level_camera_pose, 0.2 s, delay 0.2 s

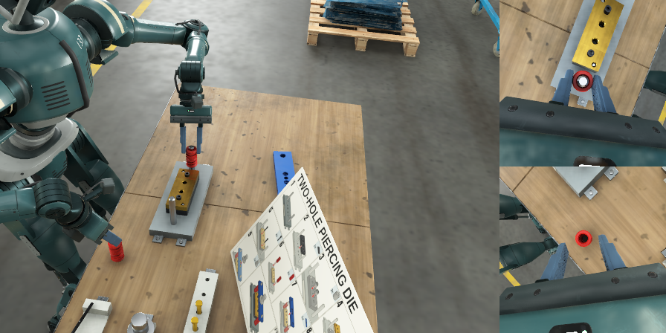R -277 824 694, 27 89 36, 78 1 -62, 50. L -117 822 1008, 2 86 -51, -100 0 -4, 31. Base. Camera 925, 4 66 75, 100 -6 0
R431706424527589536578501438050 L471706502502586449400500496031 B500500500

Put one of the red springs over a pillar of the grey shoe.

R431706423 L471712502502585448400500497001
